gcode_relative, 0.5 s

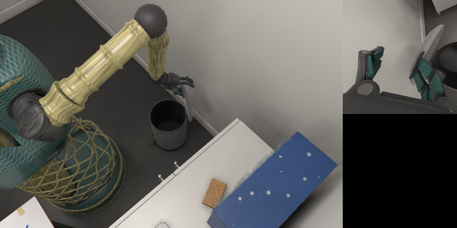R 747 -228 643, 59 -33 -74, -64 36 -68, 80. Camera 162 -873 2006, 27 37 -89, 76 -65 -4

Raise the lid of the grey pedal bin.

G91 G1 X22.9 Y-12.6 Z1.3 A0.0 B0.5 C0.0 S80.3
